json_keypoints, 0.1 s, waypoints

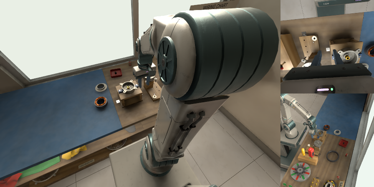R 388 -80 138, 0 0 -100, 0 100 0, 38. Camera -6 119 576, 59 -26 -76, -41 -91 0
{"arm": {"points": [388.0, -80.1, 258.2, 388.1, -108.8, 138.1, 388.1, -50.8, 138.2]}}

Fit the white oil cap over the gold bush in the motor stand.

{"arm": {"points": [372.7, -105.9, 251.3, 373.8, -135.2, 131.4, 373.8, -77.2, 131.2]}}
